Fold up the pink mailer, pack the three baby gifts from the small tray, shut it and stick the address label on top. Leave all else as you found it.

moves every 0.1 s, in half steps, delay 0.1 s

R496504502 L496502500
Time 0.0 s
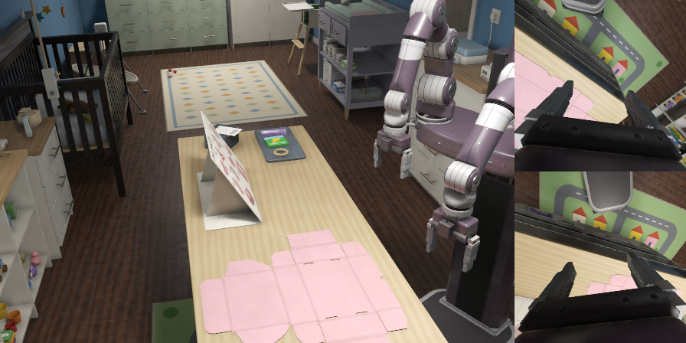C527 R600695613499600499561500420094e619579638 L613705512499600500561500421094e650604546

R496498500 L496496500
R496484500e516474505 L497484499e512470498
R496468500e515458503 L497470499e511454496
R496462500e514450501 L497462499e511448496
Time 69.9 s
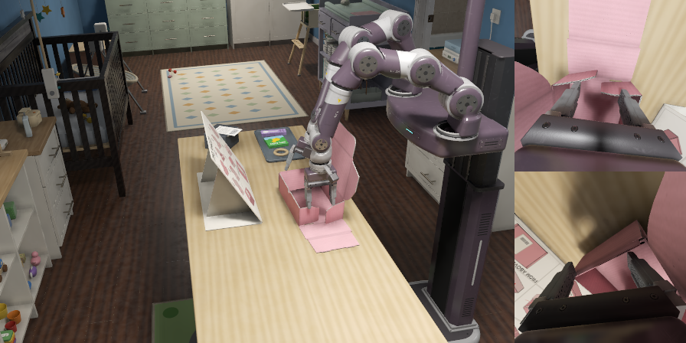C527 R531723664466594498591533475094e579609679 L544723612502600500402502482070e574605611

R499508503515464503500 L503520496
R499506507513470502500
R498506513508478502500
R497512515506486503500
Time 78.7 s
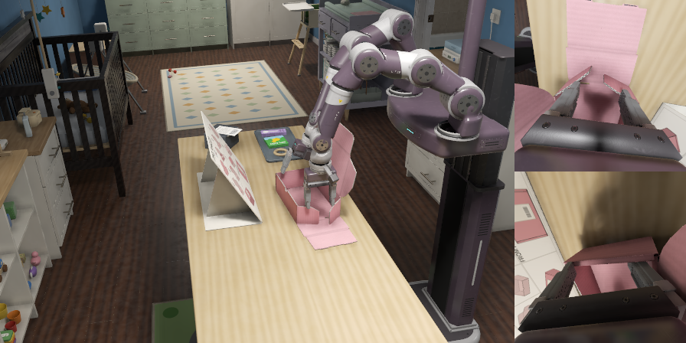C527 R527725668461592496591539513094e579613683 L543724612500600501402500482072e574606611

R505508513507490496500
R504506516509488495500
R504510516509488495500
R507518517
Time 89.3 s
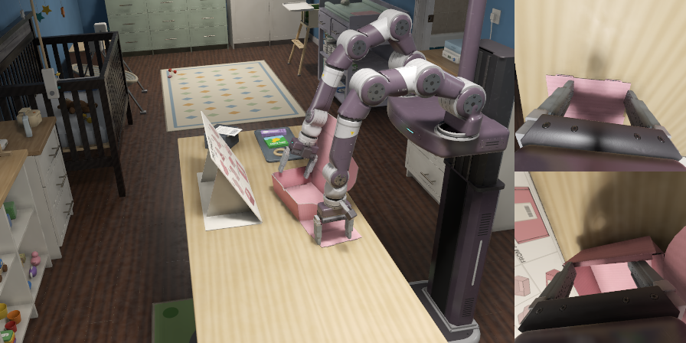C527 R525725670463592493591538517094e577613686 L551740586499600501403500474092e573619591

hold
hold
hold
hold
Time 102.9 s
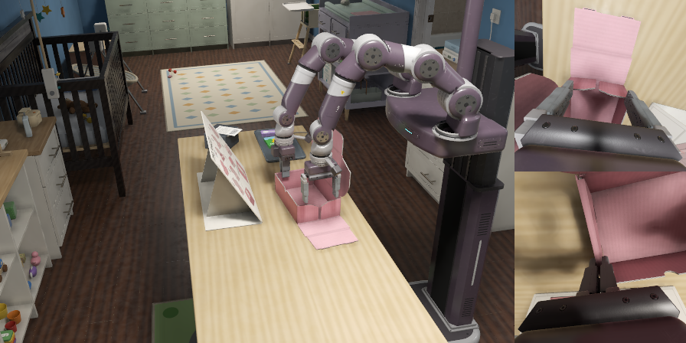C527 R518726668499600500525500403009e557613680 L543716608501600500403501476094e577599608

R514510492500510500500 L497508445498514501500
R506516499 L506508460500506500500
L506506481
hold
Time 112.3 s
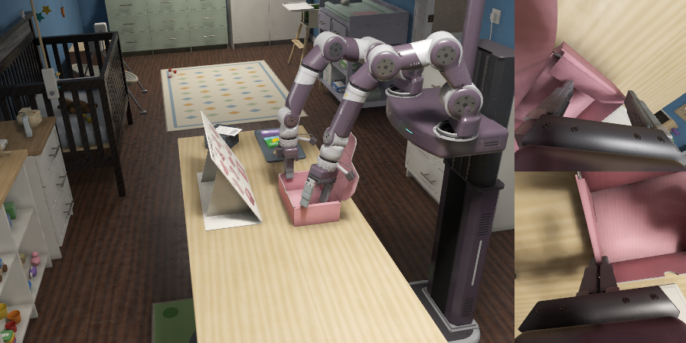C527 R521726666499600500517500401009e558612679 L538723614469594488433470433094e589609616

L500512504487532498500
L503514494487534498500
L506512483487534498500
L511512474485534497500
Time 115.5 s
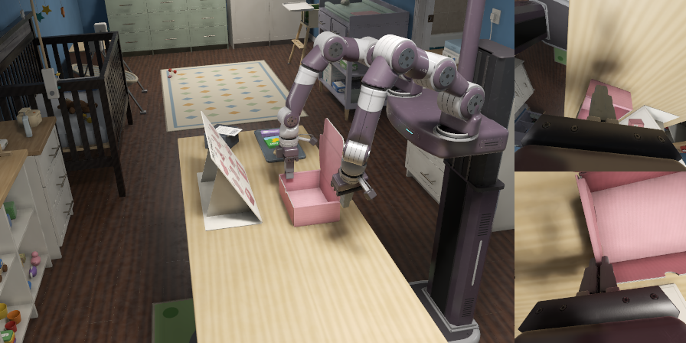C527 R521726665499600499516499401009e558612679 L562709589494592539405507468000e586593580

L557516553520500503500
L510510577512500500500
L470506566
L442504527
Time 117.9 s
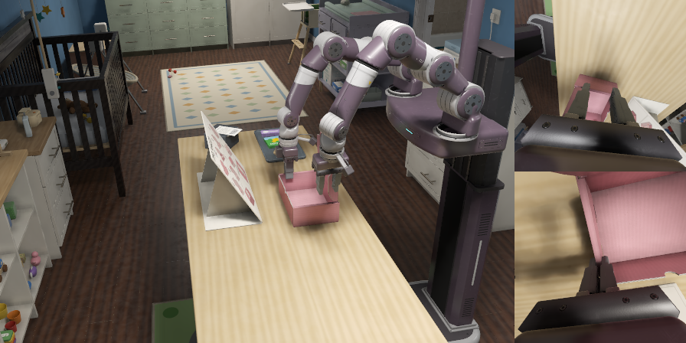C527 R521726666499600499516500401009e558612679 L546696587497598521403502476038e587586589

hold
R501502502500500500500
hold
hold
hold
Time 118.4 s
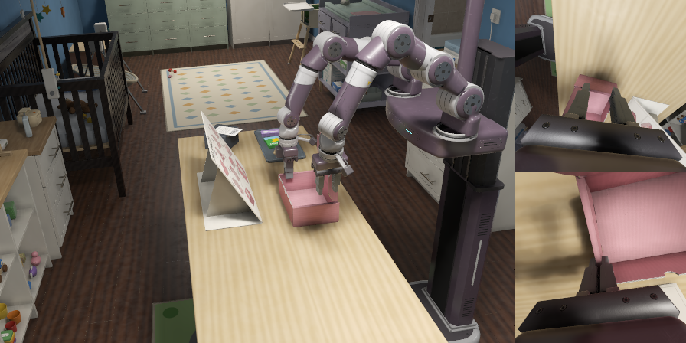C527 R521726666499600500516500401009e558612679 L545696587497598521403502476038e587586589

R501502502500500500515 L507502487
R501500502500500500523 L509502470
R500484500502498499500 L511502453
R497466504502498499506 L512502443
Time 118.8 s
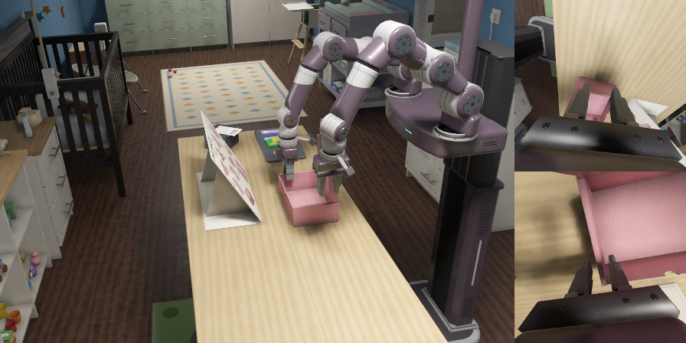C527 R521726666499600499516500401032e558612679 L546696584497598521403502476038e588586587

R490454528499500503500 L512502450
R482450558498498505500 L509502466
R478462581498492505500 L506500485
R482478592500486504507
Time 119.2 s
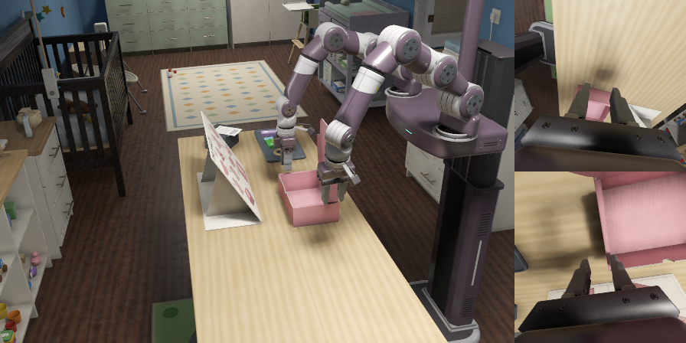C527 R518716672497600500517500402038e559604684 L548696573497598521403502476038e590587581

R493486583502478504500
R504488566503468505504 L501502502
R514492554504464503500
R515494549504466503505
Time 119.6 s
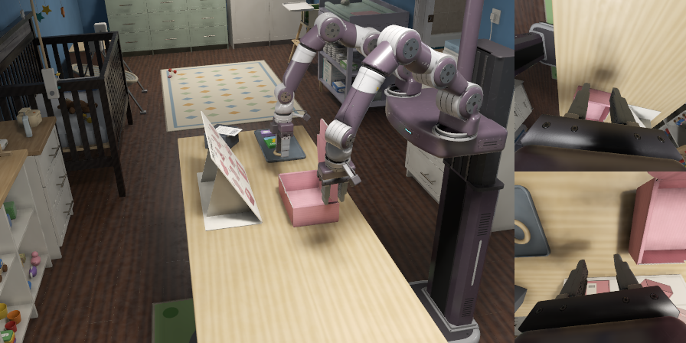C527 R516712689494600499534501406049e560599695 L548696573497598521403502476038e590587581

R514496547504466503500
R514498547504464503505
R514500547503464501500
R513500548503466501505
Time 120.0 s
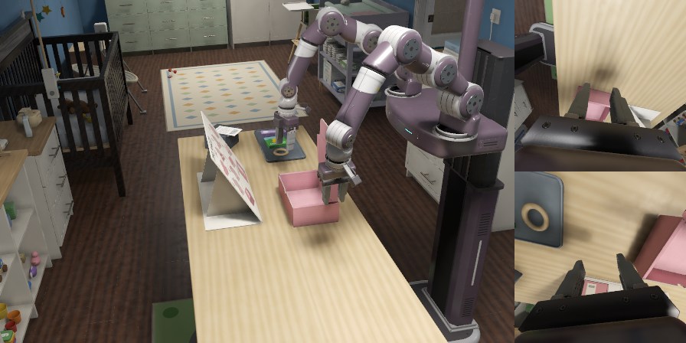C527 R519710700492600500558504419059e561596702 L548696573497598521403502476038e590587581

R514502547504466503500
R513502545504466503500
R511502537504472503500
R511502528503480501500
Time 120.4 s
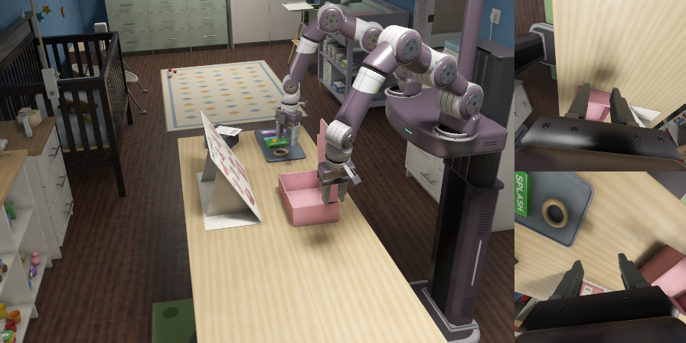C527 R521710710490600499578507437064e562594708 L548696573497598521403502476038e590587581

R506502515500490500500
R503502505500496500503
hold
hold
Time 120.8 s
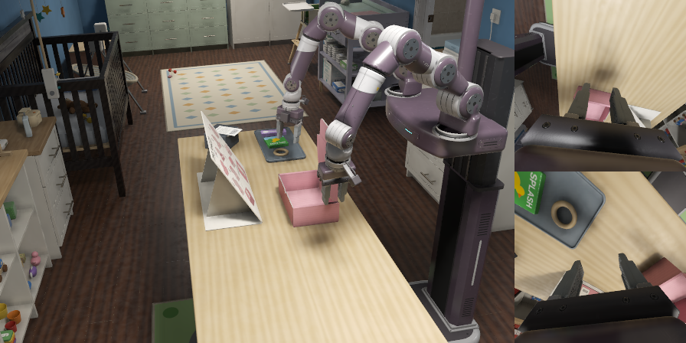C527 R523710714490600499584508446067e563594711 L548696573497598521403502476038e590587581

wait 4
R503500501
hold
hold
hold
B502496500
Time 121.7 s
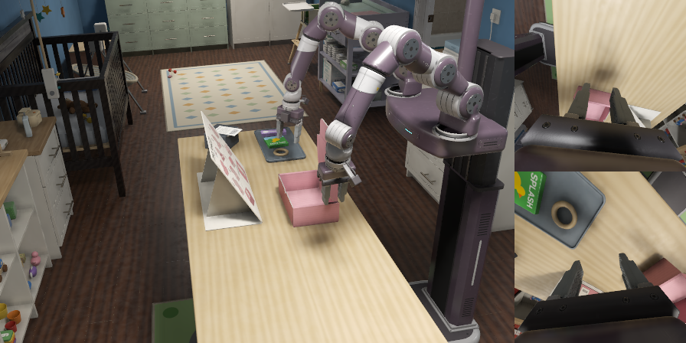C527 R523710714490600499584508446067e563594711 L548696573497598521403502476038e590587581

B507486501
B514472503
B519460504
B522455503
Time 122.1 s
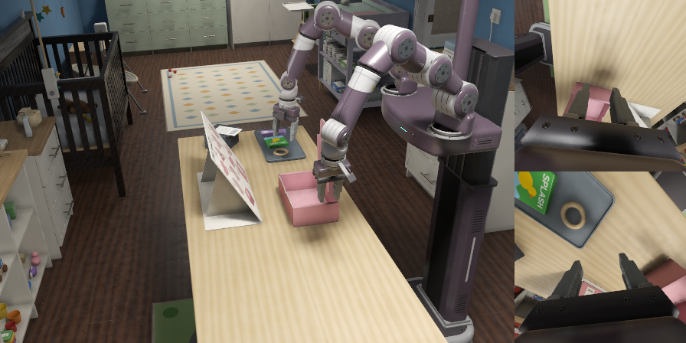C527 R518709720490599500584509446067e558594717 L544696579496598521403502475038e586588586

B521456503
B518462503
B513473503
B506488501
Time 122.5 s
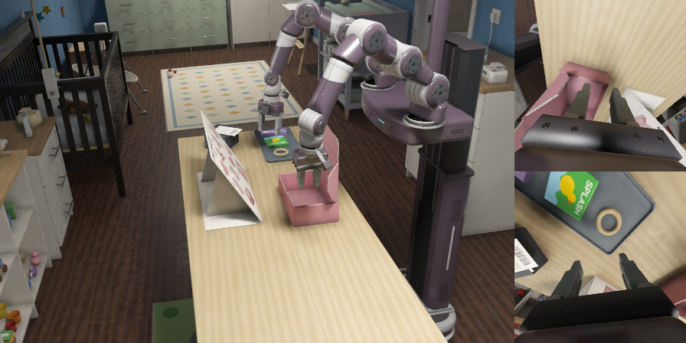C527 R504711738491600499584507447067e546594733 L531696596497598520403502474038e575587603

hold
hold
hold
hold
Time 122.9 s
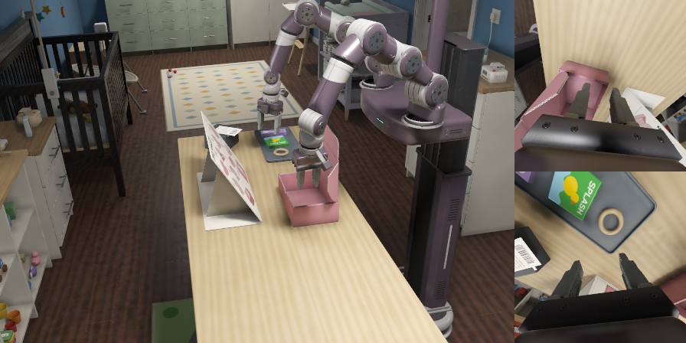C527 R504710737490599499584508447067e544593735 L532696596496598521403502474038e573587605

hold
hold
hold
L505502497500500500500
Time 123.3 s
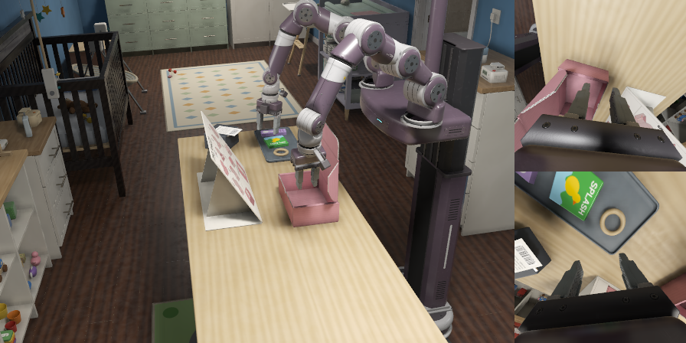C527 R503710738490600499584508447067e544594735 L531696597497598520403502474038e573587605

hold
R501502502
R504506511500492500500
R508510523501484502506 L501500502
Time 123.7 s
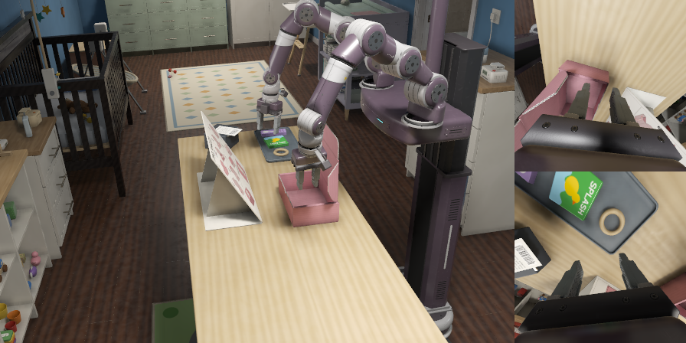C527 R504710738490600499585508448067e544594735 L531696596497598520403502474038e573587605

R511514537502476504500
R514516547504470503505
R516518550504466503500
R515518549503466501505
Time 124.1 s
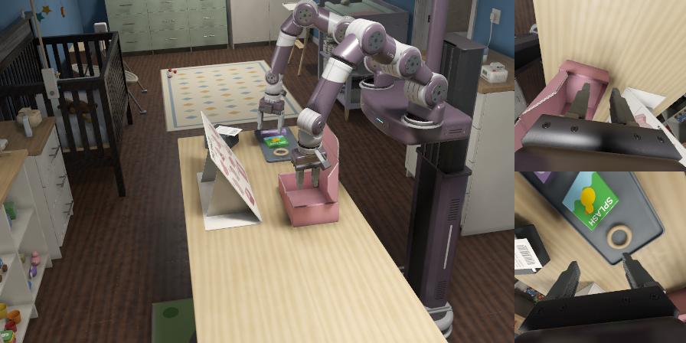C527 R506713747489599499594510466078e544595741 L531696596497598520403502474038e573587605

R513520548504466503500
R513522548504466503504
R514526547504466503500
R515528544502464504505
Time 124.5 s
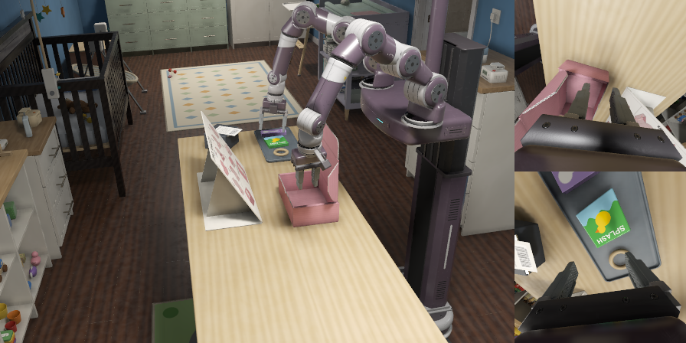C527 R508718757488599498599512492087e544599749 L531696596497598520403502474038e573587605

R513532541502466504500
R510532540504466503500
R511528533504472503500
R511522524504480503500
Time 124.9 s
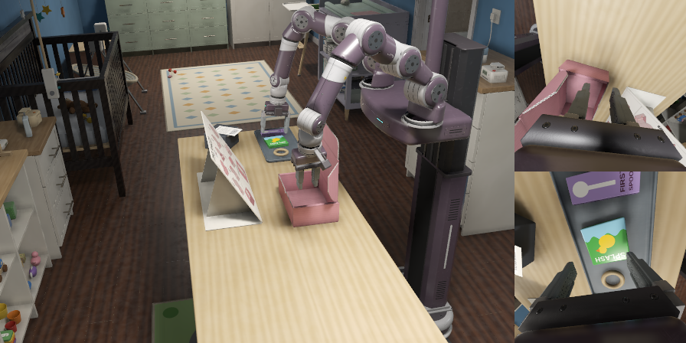C527 R511724767487599496597513518092e545605757 L531696597497598520403502474038e573587605

R507514512501488502500
hold
R503500501
hold
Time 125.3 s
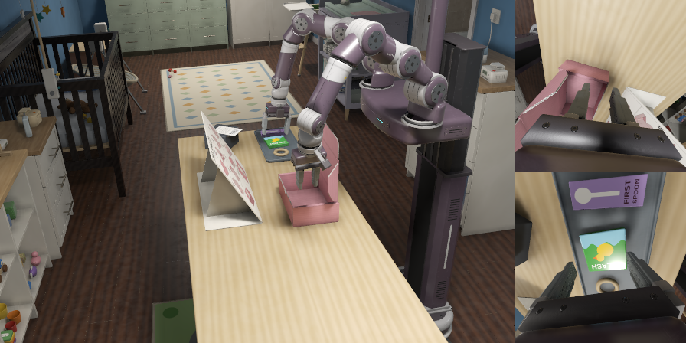C527 R511727769486599496596514526092e545608760 L531696597497598520403502474038e573587605

hold
R502502499500508500500
R503504501499516498500
R503504501497524495500
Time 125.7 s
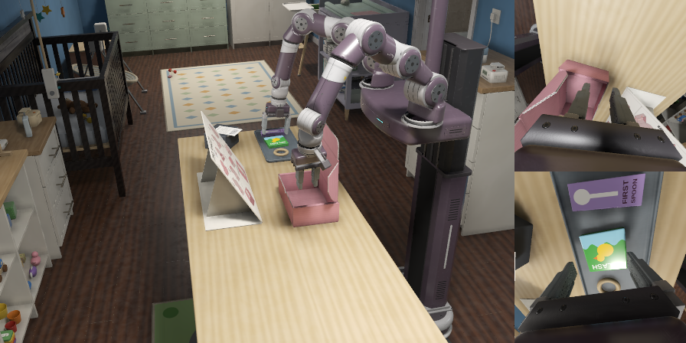C527 R511727769487599497597514521092e545607760 L531696597497598520403502474038e573587605

R504506503497530495500
R504506503499534494500
R504504503499534494500
R504504503497534495500
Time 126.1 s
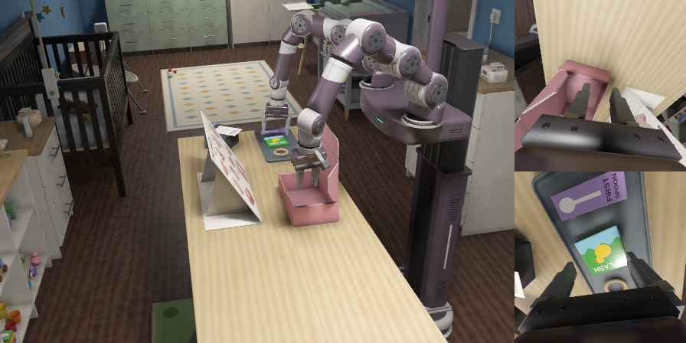C527 R512728770491600497600509498092e544608760 L531696597497598520403502474038e573587605

R504504503497534495500
R503504501497534495500
R503504501497534495500
R504504503496534493500
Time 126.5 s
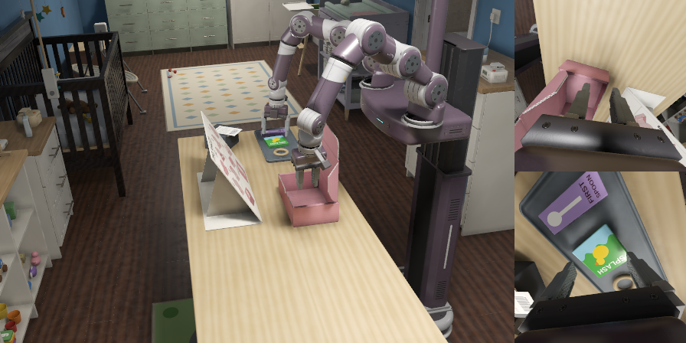C527 R512728770494600497596505471092e543609760 L531696597497598520403502474038e573587605

R502504504497534495500
R503504501497532495500
R503504501497532495500
R503504501497534495500
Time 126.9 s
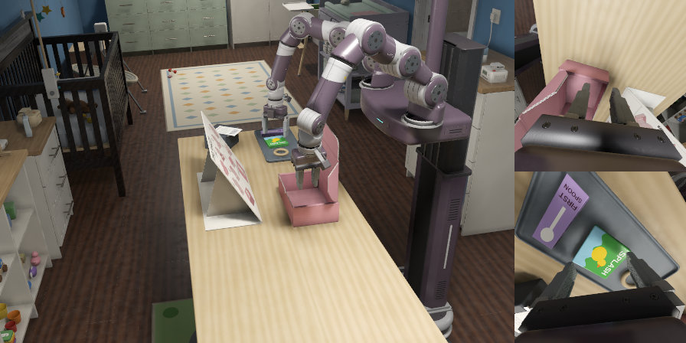C527 R512729771498600495585500448092e543611760 L531696597497598520403502474038e573587605

R503504501497534495500
R503506501496534493500
R501506502497534495500
R501504502497534495500
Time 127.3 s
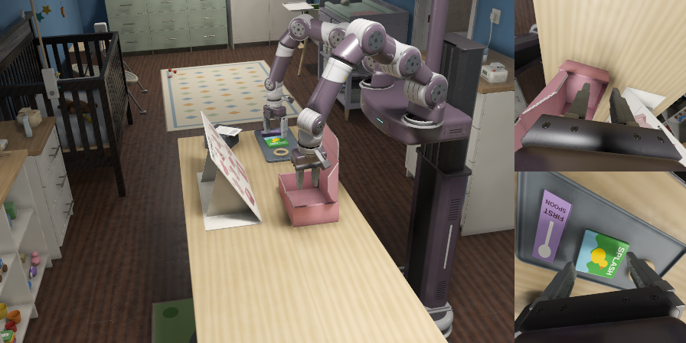C527 R512730771501600493568494427092e542613761 L531696596497598520403502474038e573587605

R503502501497532495500
R503504501497532495500
R503506501497534495500
R503506501497534495500
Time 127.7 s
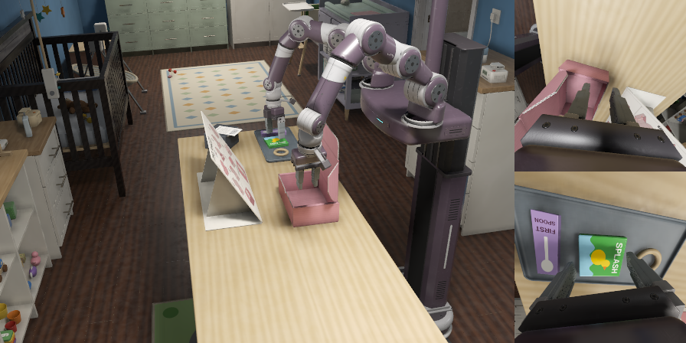C527 R512730772503599490546490412092e542614762 L531696597497598520403502474038e573587605

R501506502497532495500
R503520501498522496500
R502534499497510499500
R503524494498504501500
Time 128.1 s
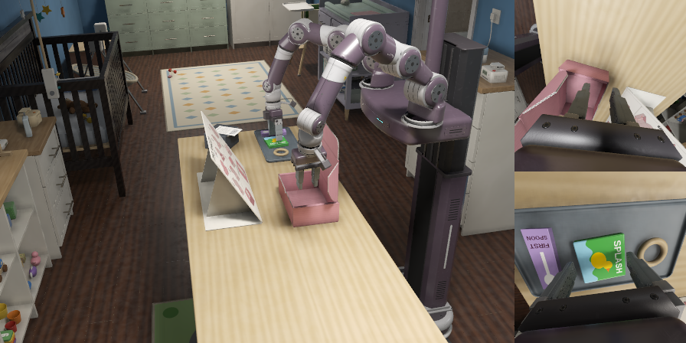C527 R512734772504599487527487405092e542617763 L531696597497598520403502474038e573587605

R507512487503500501500
R506510490515500503500
R504516498526500506500
R502514499520500507500
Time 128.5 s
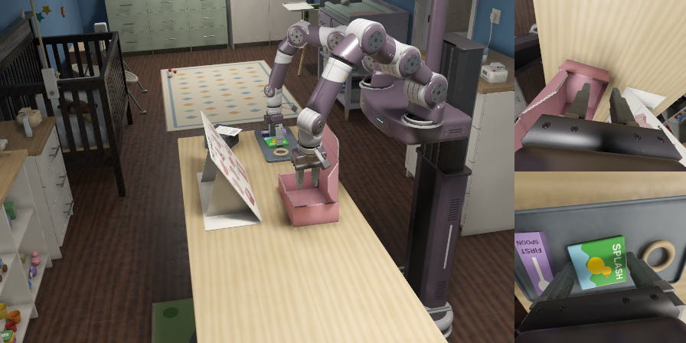C527 R513737770502600494526494404092e541619762 L531696597497598520403502474038e573587605

R500508500
hold
hold
R502500499500500500491
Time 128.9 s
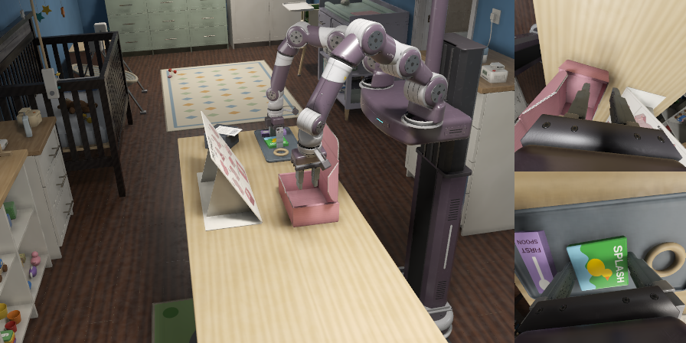C527 R513739770500600500526500404092e540619759 L531696597497598520403502474038e573587605

hold
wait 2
R503500501500500500491
hold
hold
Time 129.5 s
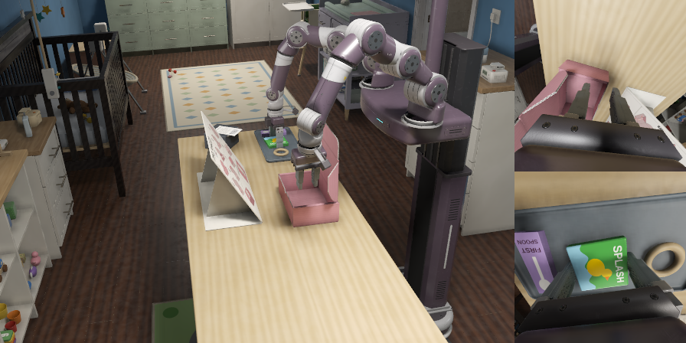C527 R513739770500600500526500404089e540619759 L531696597497598520403502474038e573587605

R502476499
R501450497500498500500
R499428485500494500500
R497416470500490500500
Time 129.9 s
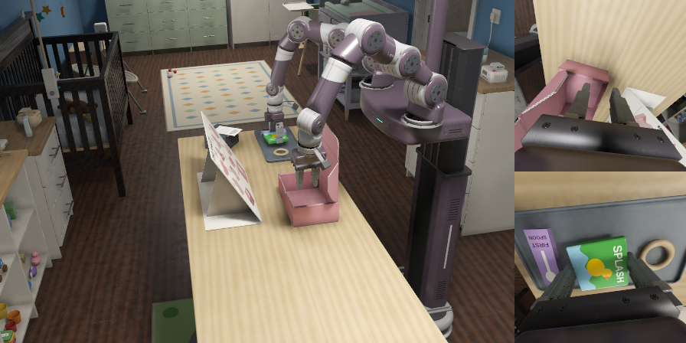C527 R513731770500600500528501404089e541614758 L531696597497598520403502474038e573587605

R493428442499482498500
R491448416499476498500
R488466404499472498500
R491476400499470498500
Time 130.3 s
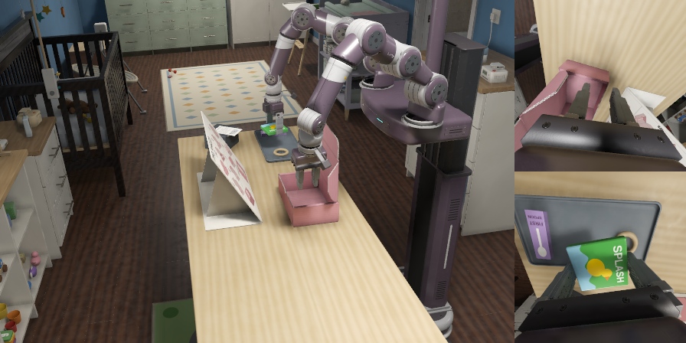C527 R510717756500600501541501409089e543600749 L531696597497598520403502474038e573587605

R496484397498470501500
R500490395498470501500
R501494394499470498500
R502496396497472499500
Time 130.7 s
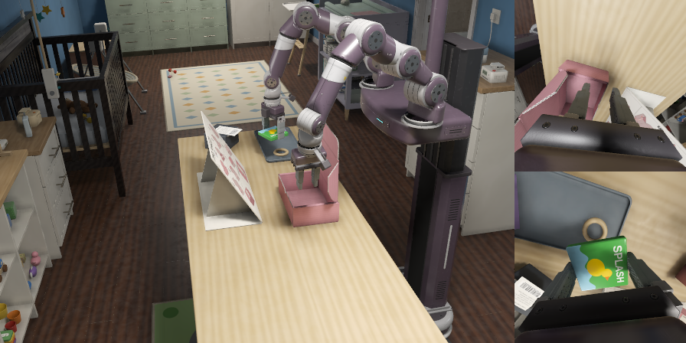C527 R509713733500600501561501421089e543596733 L531696596497598520403502474038e573587605

R502500396498472501500
R506502394498472501500
R508502395497472499500
R512502397497472499500
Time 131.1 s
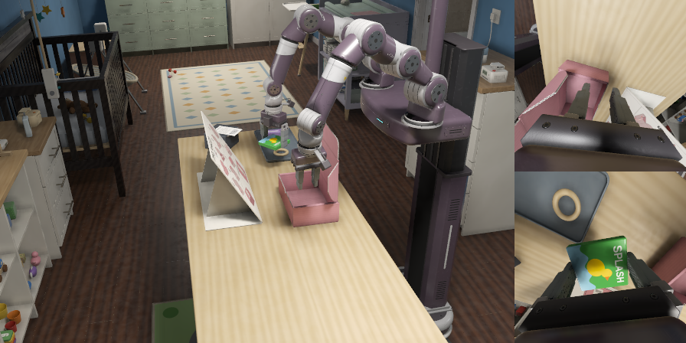C527 R510713710500600501576501436089e544596718 L531696596497598520403502474038e573587605

R517502397498472501500
R519502398498472501500
R524502398497470499500
R527502399497470499500
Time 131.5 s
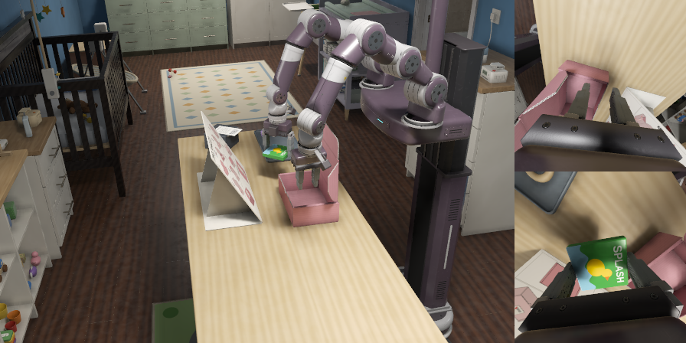C527 R513713687500600501588501453089e547597703 L531696596497598520403502474038e573587605

R530502401500472500500
R535502401500472500500
R535504401497470499500
R537506402497468499500
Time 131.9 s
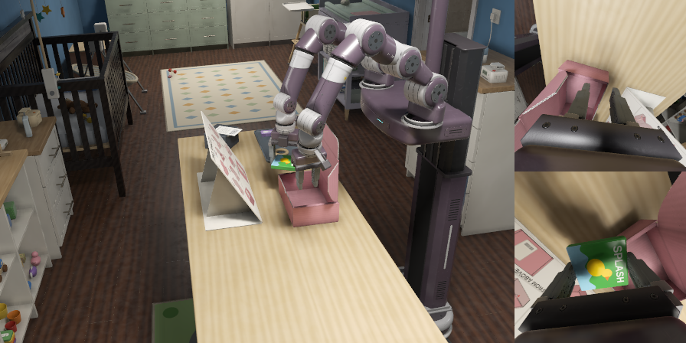C527 R520713665500600502597500474089e552600689 L531696596497598520403502474038e573587605

R538506404497468499500
R541508404498468501500
R545510407498468501500
R545512411497468499500
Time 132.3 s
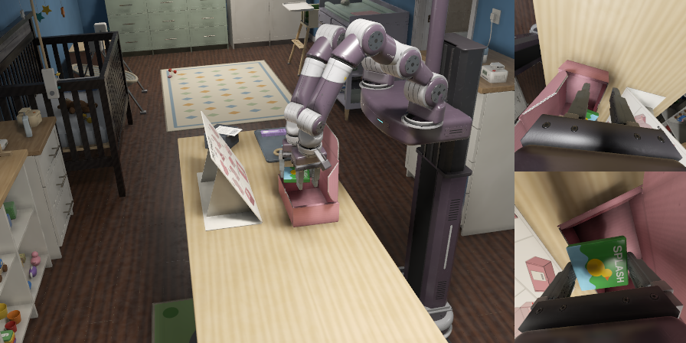C527 R528714643500600502600500498089e559605677 L531696596497598520403502474038e573587605

R537512425497472499500
R529510445497478499500
R517506472
R507502492498496501500
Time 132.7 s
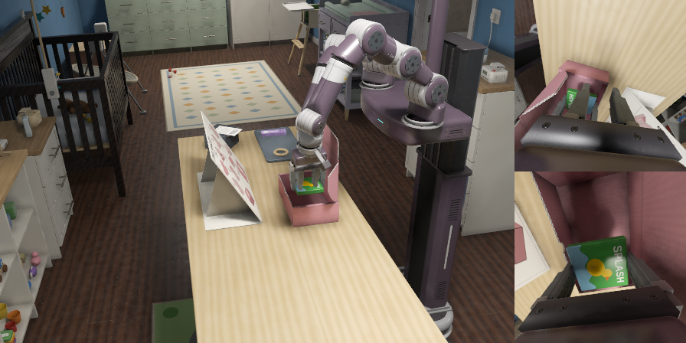C527 R536716628500600501599500517089e565611668 L531696596497598520403502474038e573587605

hold
R502500504500500500500
R502504504
R506520503500502500500
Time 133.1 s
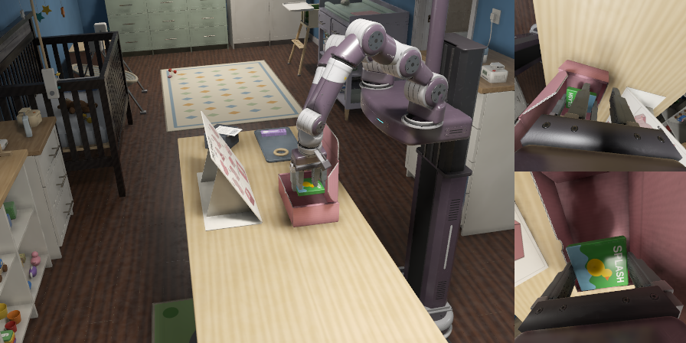C527 R536716628500600500599500517089e566612668 L531696596497598520403502474038e573587605

R512538505500504500500
R512556505
R509566504
R506570503
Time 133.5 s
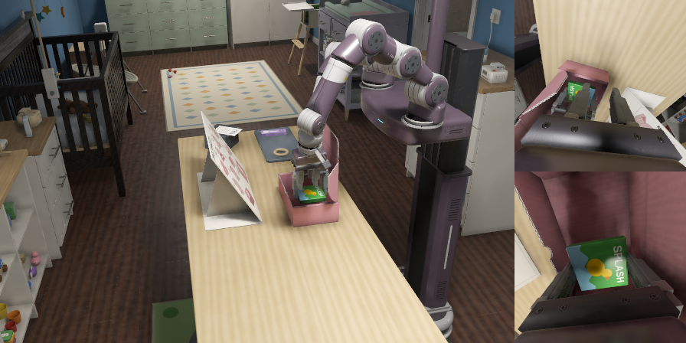C527 R538726628500600501599499515089e565617666 L531696596497598520403502474038e573587605

R504566503
R502548504
R502528504
R501516502
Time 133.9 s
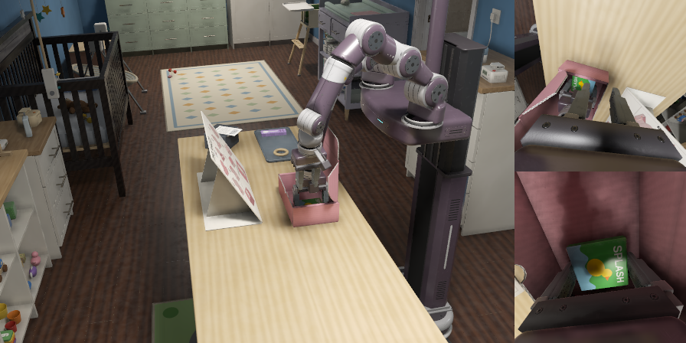C527 R538738629500600501599500515089e564628665 L531696596497598520403502474038e573587605

R501512502498500501510
R502508504
R502508504
hold
